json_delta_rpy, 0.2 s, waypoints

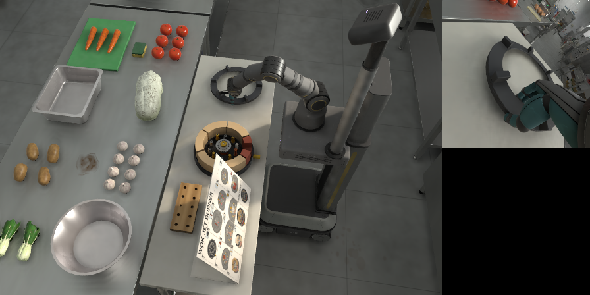R 434 -142 26, 0 17 -99, 1 -99 -17, 17, tips 14 24 103, 16 55 104, 4 52 103. Base. Camera 256 1158 1560, 10 -55 -83, -99 -17 -1

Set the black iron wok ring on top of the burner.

{"arm": {"position": {"x": 0.1, "y": -19.6, "z": 33.6}, "grip": 0.01, "thumb": {"thumb_x": 4.0, "thumb_y": 37.0, "thumb_z": -19.0}, "index": {"index_x": 0.0, "index_y": -29.0, "index_z": -12.0}, "middle": {"middle_x": 0.0, "middle_y": -11.0, "middle_z": -4.0}}, "base": {"forward": -0.1, "left": -0.3, "turn_left": 0.0}}
